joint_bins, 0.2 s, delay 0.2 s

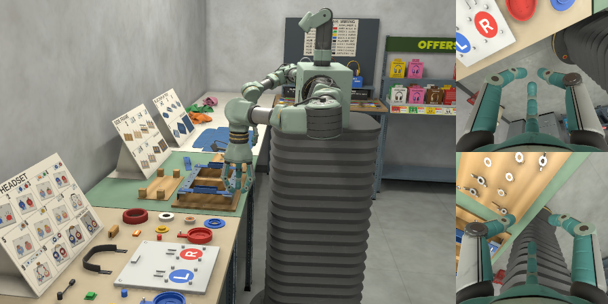R joints 66 85 -85 136 -134 93 22, 287 -380 121, 0 0 -100, -100 -5 0, 62, tips 0 -39 147, 34 20 146, -34 20 147. L joints 106 87 -111 130 -125 103 -78, 314 410 188, 0 0 -100, 0 -100 0, 21, tips 0 19 146, 16 -9 147, -16 -9 147. Torso joints 432. Base. Camera 275 1729 702, 5 -96 -29, -100 -6 1

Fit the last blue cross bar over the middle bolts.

131 105 130 87 132 129 103 114 128 128 128 128 128 128 128 128 128 128 128 128 128 128 128 128 38 128 128 128 128 128 128 128 128 128 128 128 128 128
